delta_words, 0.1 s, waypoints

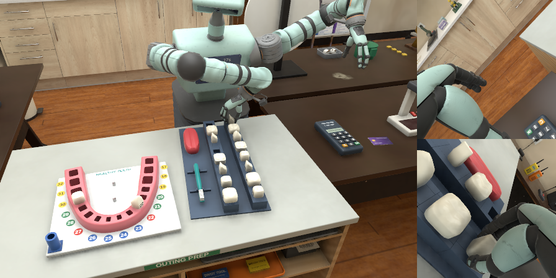R 91 682 1084, -2 99 12, -99 0 -14, 20, tips 13 22 105, 18 55 105, 4 54 106. L 513 441 1099, 0 100 0, -26 0 97, 81, tips 13 10 103, 18 -89 104, 3 -90 105. Base. Camera 733, 0 58 81, 100 0 0

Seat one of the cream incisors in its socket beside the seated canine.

R right 0 tipaway 0 close 15t500507498i500498499m500497498 L right 0 tipaway 0 B501501500
